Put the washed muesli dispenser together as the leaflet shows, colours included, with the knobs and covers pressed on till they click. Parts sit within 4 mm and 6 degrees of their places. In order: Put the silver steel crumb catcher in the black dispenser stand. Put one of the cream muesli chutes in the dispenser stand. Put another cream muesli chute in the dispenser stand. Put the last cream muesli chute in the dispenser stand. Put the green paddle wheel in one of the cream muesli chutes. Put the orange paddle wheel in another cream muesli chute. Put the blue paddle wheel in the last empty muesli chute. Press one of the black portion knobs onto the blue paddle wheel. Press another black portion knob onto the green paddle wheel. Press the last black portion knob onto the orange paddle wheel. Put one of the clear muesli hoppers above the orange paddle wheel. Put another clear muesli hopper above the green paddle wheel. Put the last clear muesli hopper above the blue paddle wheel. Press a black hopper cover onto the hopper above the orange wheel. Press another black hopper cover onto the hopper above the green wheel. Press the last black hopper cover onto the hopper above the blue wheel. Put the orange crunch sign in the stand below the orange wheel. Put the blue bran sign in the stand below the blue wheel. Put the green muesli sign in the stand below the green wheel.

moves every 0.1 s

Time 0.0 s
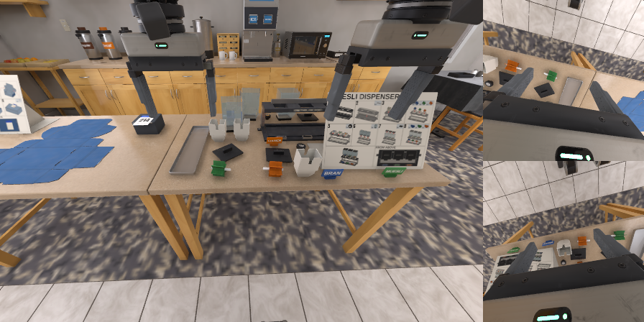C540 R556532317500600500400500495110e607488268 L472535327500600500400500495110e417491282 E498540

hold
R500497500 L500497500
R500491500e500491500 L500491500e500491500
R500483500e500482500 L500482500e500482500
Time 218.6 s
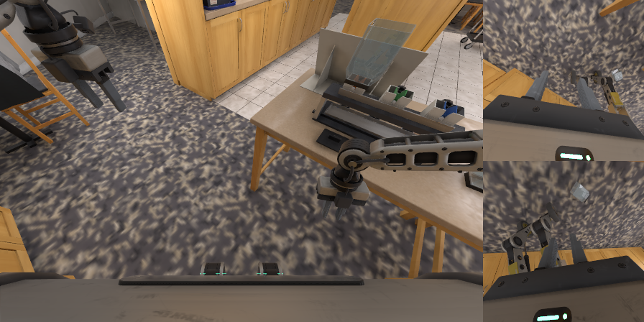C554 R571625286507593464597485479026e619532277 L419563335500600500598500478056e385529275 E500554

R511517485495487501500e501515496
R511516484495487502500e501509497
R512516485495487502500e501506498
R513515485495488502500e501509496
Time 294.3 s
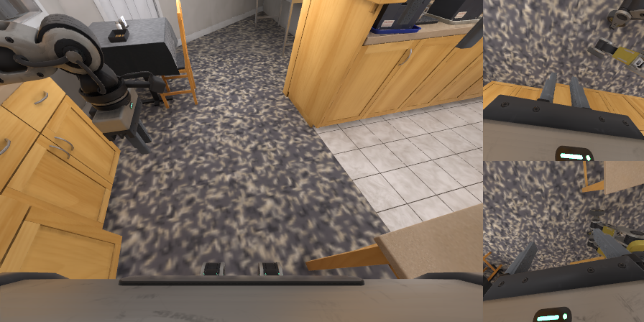C554 R584525337500600500522500403110e611494274 L442578315500600500522500403027e385517272 E500554

B519500488
B522499486
B525499483
B529499480
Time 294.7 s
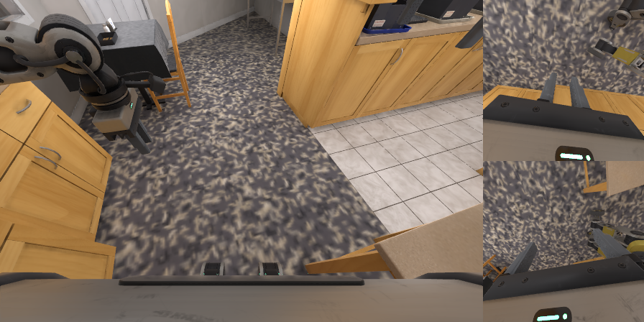C554 R584525337500600500522500403110e611494274 L442578315500600500522500403027e385517272 E500554

B532500478
B535500477
B538499475
B541499472
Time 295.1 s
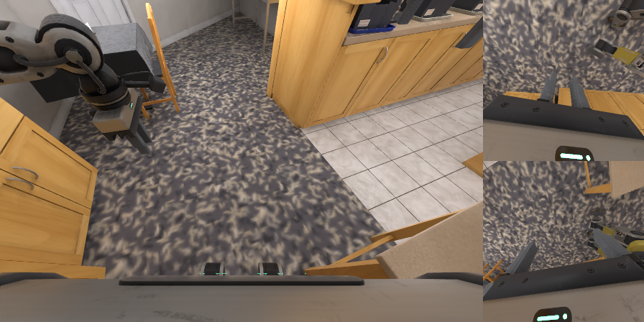C554 R584525337500600500522500403110e612494274 L442578315500600500522500403027e385517272 E500554

R501501500 L501500501 B544499470
B547499468
B550498467
L501500500500501500500 B552498465
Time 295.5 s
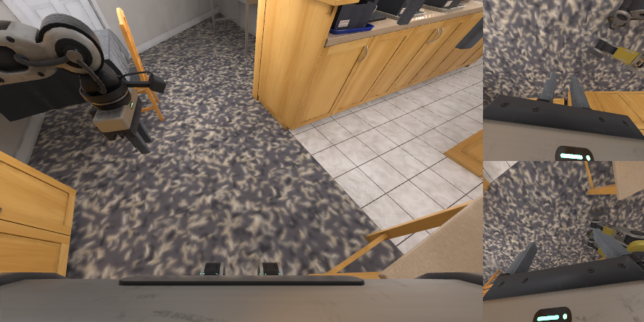C554 R584525336500600500522500403110e612494274 L442578316500600500522500403027e385517272 E500554

B555498463
L500500500 B557498461
B560498460
B562498458
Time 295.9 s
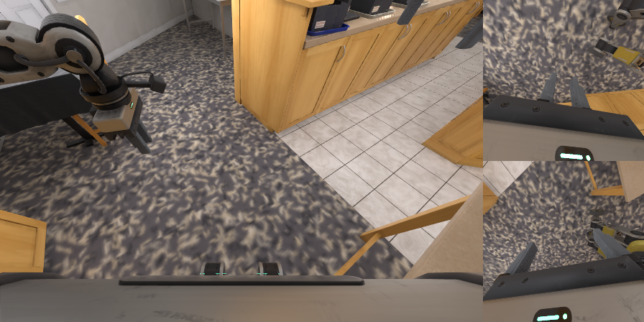C554 R584525336500600500522500403110e612494274 L442578316500600500522500402027e385517272 E500554

R501500500 B564497457
B566497455
B568497454
B569497453
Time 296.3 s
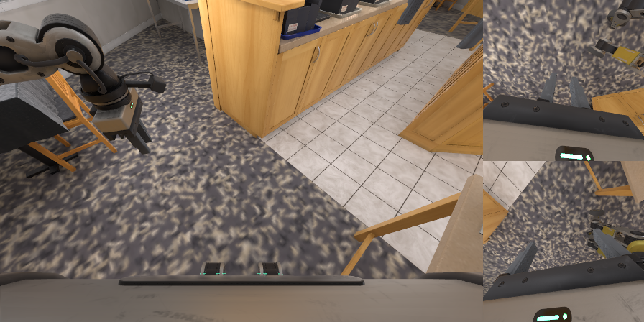C554 R585525336500600500522500403110e612494274 L442578316500600500522500402027e385517272 E500554

B571497453
B572497451
B573497450
B574496450
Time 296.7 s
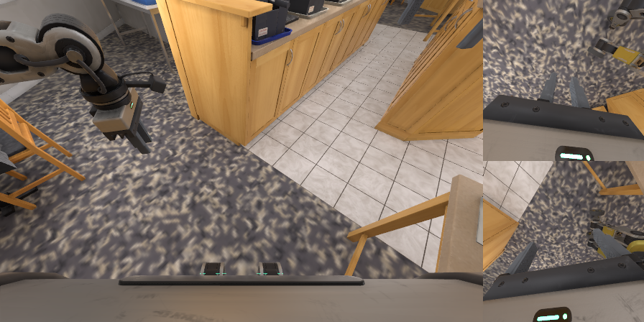C554 R585525336500600500522500403110e612494274 L442578316500600500522500402027e385517272 E500554

L501500500 B575496450
B576497449
B577497448
B577496448
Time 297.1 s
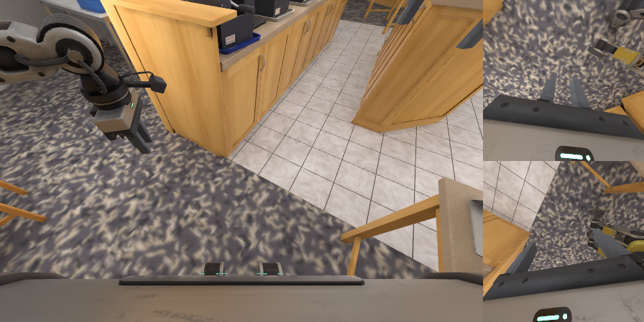C554 R585525336500600500522500403110e612494274 L442578316500600500522500402027e385517272 E500554

B577496448
B577496448
L500500500 B577496448
B577496448
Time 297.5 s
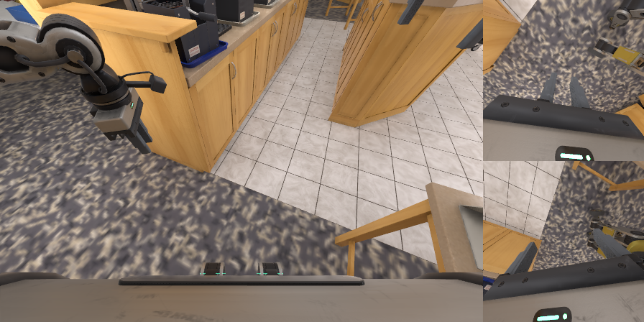C554 R585525336500600500522500403110e612494274 L442578316500600500522500402027e385517272 E500554

B577497448
B576497448
B575497449
B574496450
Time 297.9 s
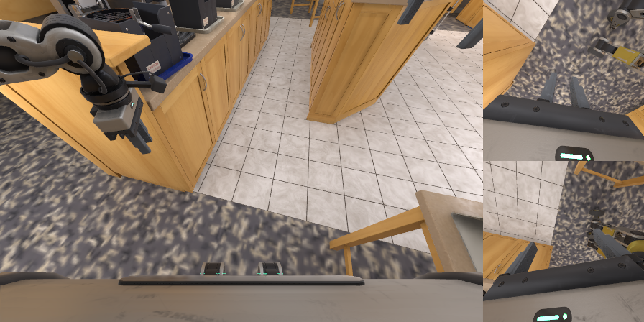C554 R585525336500600500522500403110e612494274 L442578316500600500522500402027e385517272 E500554

B573496451
B572497452
B570497452
B569497453
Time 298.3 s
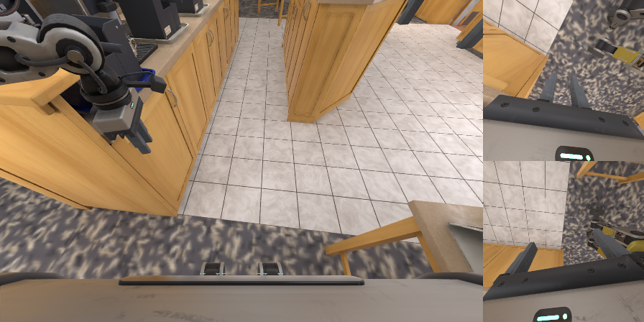C554 R585525336500600500522500403110e612494274 L442578316500600500522500402027e385517272 E500554

B567497455
B566498456
B564498457
B562498458
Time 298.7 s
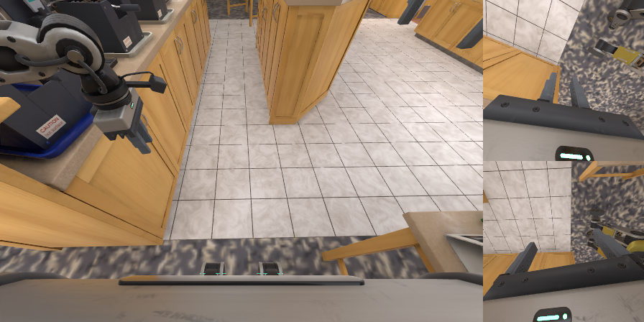C554 R585525336500600500522500403110e612494274 L442578316500600500522500402027e385517272 E500554

B559498460
B557498462
B554498463
B552498465
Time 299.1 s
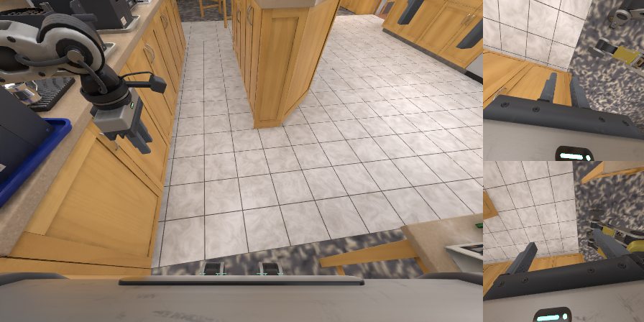C554 R585525336500600500522500403110e612494275 L442578316500600500522500402027e386517277 E500554

B549498467
B547499469
B544499470
R499500500 B540499472
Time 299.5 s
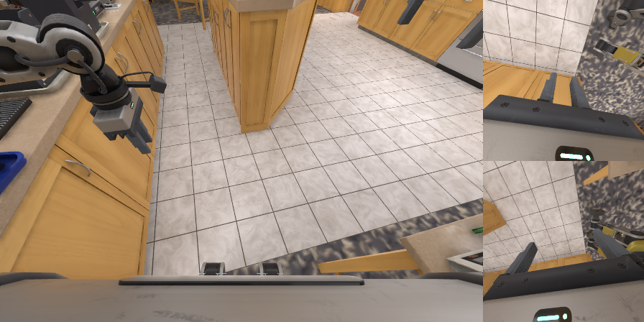C554 R585525336500600500522500403110e612494274 L442578316500600500522500402027e385517272 E500554

B537499475
B534499477
L499500499 B531500479
B528500481
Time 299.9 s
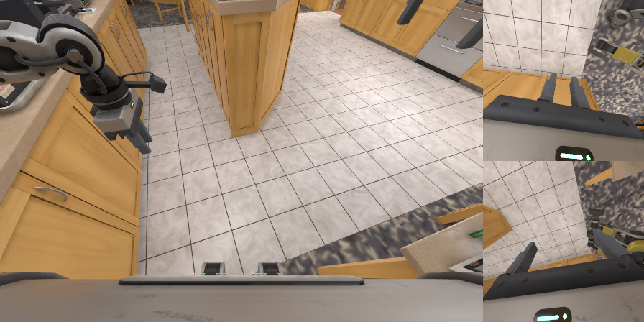C554 R584525337500600500522500403110e611494274 L442578315500600500522500402027e385517272 E500554

B525500483
B521499486
R500500500 B518500488
B514500490
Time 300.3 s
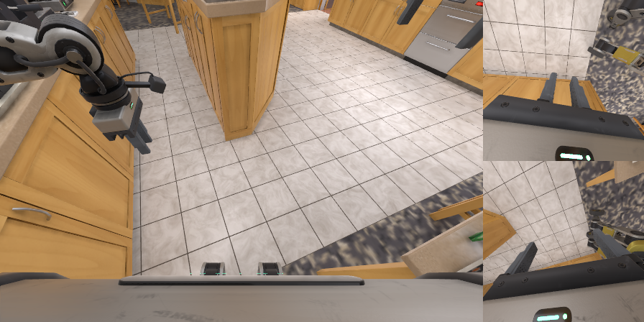C554 R584525337500600500522500403110e611494274 L442578315500600500522500402027e384517272 E500554

B511500493
B507500496
B504500498
B502500498
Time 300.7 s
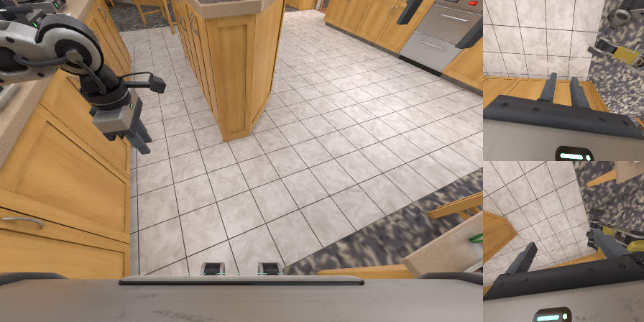C554 R584525337500600500522500403110e611494274 L442578315500600500522500402027e384517272 E500554

B504500495
B509500491
B515500487
B520500482
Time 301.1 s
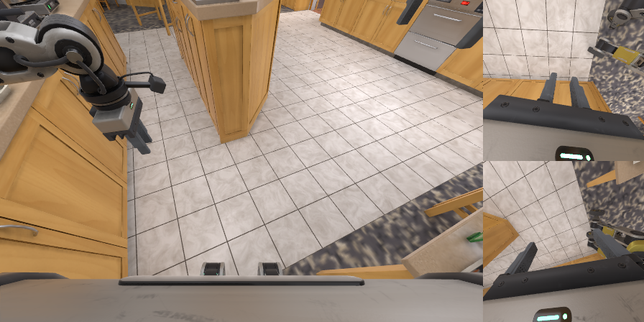C554 R584525337500600500522500403110e611494274 L442578315500600500522500402027e385517272 E500554

B525499478
R501500500 B529499474
B533499470
B537499465
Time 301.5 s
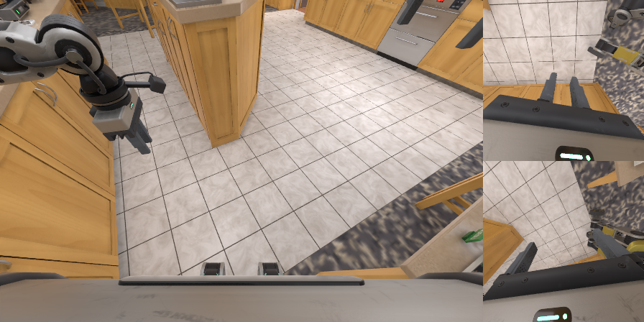C554 R584525337500600500522500403110e611494274 L442578315500600500522500402027e385517272 E500554

L500500501 B542499461
L501500501 B546498458
B549498455
B552497451
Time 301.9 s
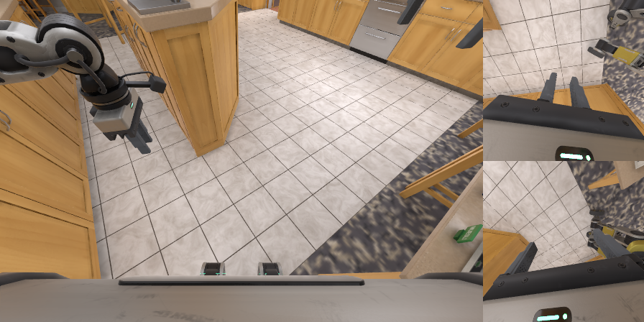C554 R585525337500600500522500403110e612494274 L442578316500600500522500402027e385517272 E500554

B556497448
R501501500 B560497445
B562497443
B565497440
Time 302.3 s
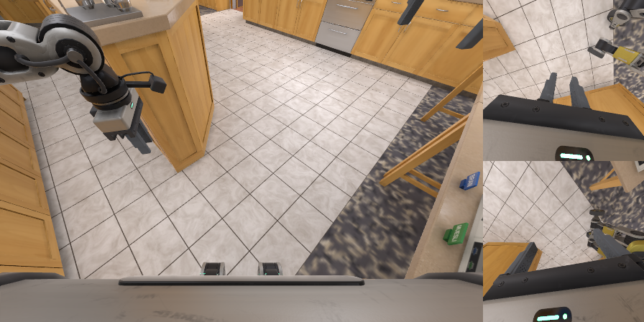C554 R585525336500600500522500403110e612494274 L442578316500600500522500402027e385517272 E500554

B567496438
B569496436
B571496434
B573496433
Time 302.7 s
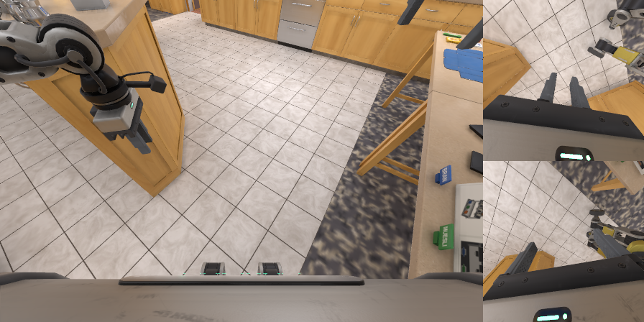C554 R585525336500600500522500403110e612494274 L442578316500600500522500402027e385517272 E500554

B574495432
R501500500 B575495431
B575495430
B575495430
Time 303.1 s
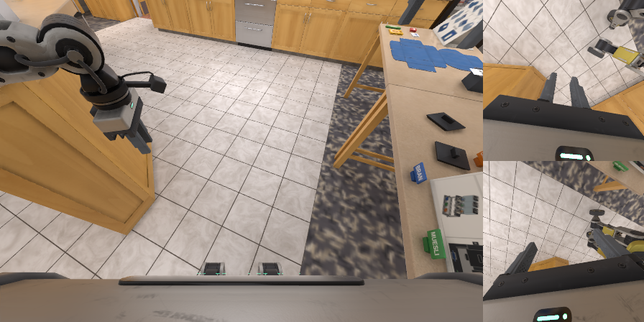C554 R585525336500600500522500403110e612494274 L442578316500600500522500402027e385517272 E500554

B575495430
B575495431
B575495431
B574496432
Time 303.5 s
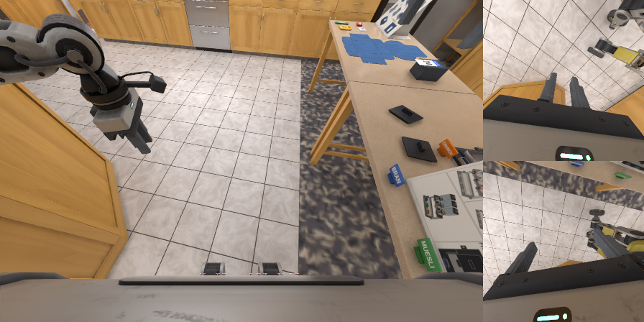C554 R585525336500600500522500403110e612494274 L442578316500600500522500402027e385517272 E500554

B573496433
B571496435
B569496436
B566496438
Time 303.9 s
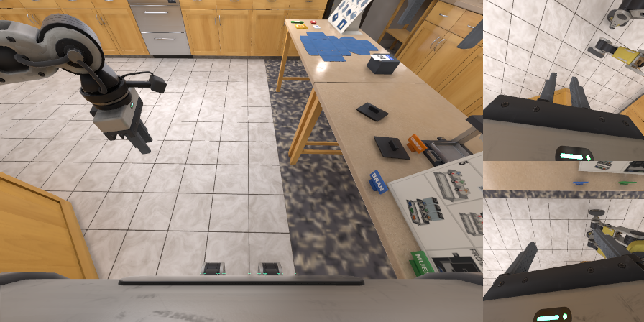C554 R585525336500600500522500403110e612494274 L442578316500600500522500402027e385517272 E500554

B564496440
B562497443
R500500500 B559497446
B555497449
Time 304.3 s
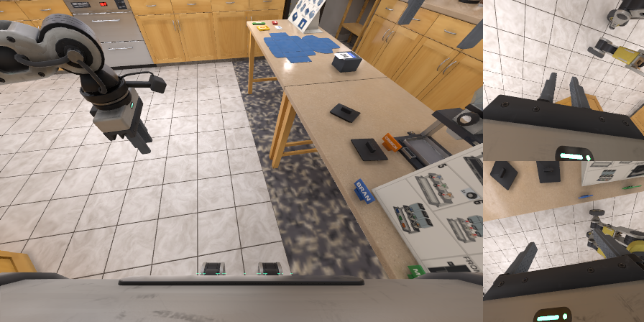C554 R585525336500600500522500403110e612494274 L442578315500600500522500402027e385517272 E500554

B552498452
B549498455
B545498458
B540499462
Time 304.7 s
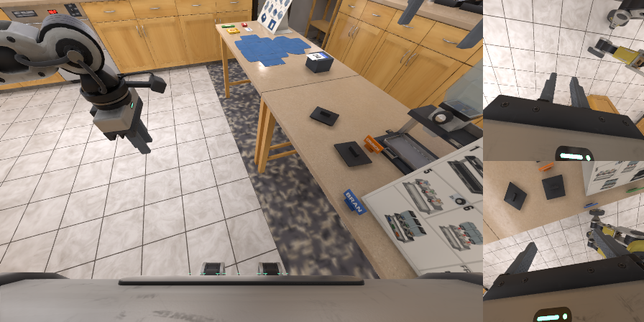C554 R585525336500600500522500403110e612494274 L442578315500600500522500402027e385517272 E500554

R500500499 B536499466
B532499471
B528499475
R500500500 B523500479
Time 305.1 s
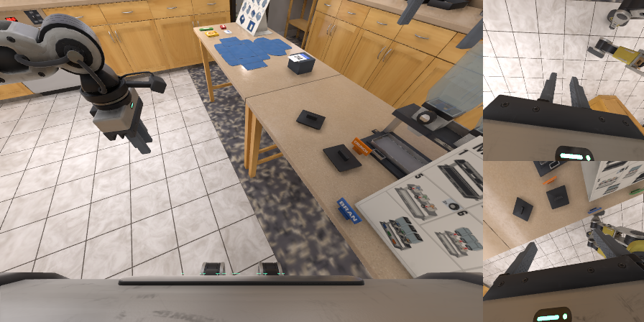C554 R584525336500600500522500403110e612494274 L442578315500600500522500402027e385517272 E500554

B519500483
R499499500 L499500499 B514500487
B509500492
B504500496
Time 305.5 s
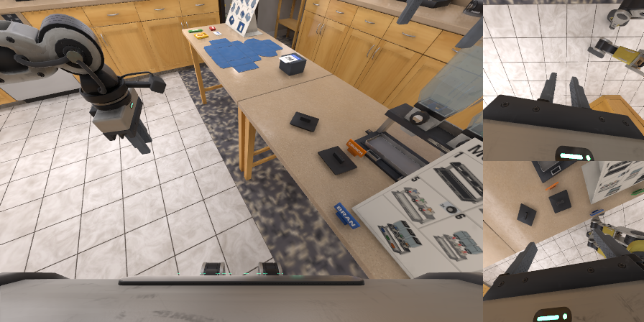C554 R584525337500600500522500403110e611494274 L442578315500600500522500402027e384517272 E500554

hold
hold
hold
hold
B502500497
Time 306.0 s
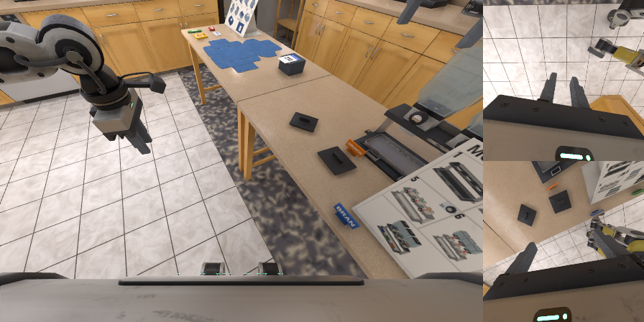C554 R584525337500600500522500403110e611494274 L442578315500600500522500402027e385517272 E500554

B511500487
B525499472
R501502502 B539498456
R502502503 L502501503 B550498443
